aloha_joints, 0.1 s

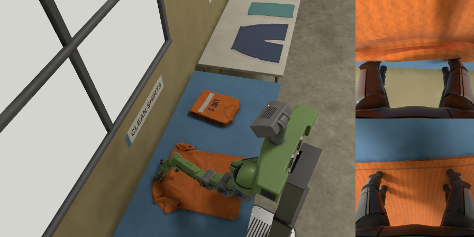R joints -49 -30 24 111 131 133 74, 240 -16 836, 0 0 -100, -27 96 0, 126, tips 18 -74 147, 18 74 147, -18 75 146, -18 -74 146. L joints -10 43 -4 44 145 59 107, 762 141 847, 57 16 -81, -26 96 0, 126, tips 19 74 147, 18 -74 147, -18 -74 147, -18 74 147. Torso joints 772. Base. Camera -163 855 2710, 44 -48 -76, -83 -55 -13
[-0.176, 0.747, -0.065, 0.761, 2.530, 1.037, 1.873, 1.00, 0.019, 0.074, 0.147, 0.018, -0.074, 0.147, -0.018, -0.074, 0.147, -0.018, 0.074, 0.147, -0.855, -0.519, 0.428, 1.930, 2.282, 2.328, 1.295, 1.00, 0.018, -0.074, 0.147, 0.018, 0.074, 0.147, -0.018, 0.075, 0.146, -0.018, -0.074, 0.146, 0.772, 0.000, 0.000, 0.000]

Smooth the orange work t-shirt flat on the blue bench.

[-0.176, 0.753, -0.069, 0.752, 2.530, 1.030, 1.879, 1.00, 0.019, 0.074, 0.147, 0.018, -0.074, 0.147, -0.018, -0.074, 0.147, -0.018, 0.074, 0.147, -0.851, -0.519, 0.426, 1.931, 2.285, 2.324, 1.295, 1.00, 0.018, -0.074, 0.146, 0.018, 0.075, 0.146, -0.018, 0.074, 0.146, -0.018, -0.074, 0.146, 0.772, 0.000, 0.000, 0.000]
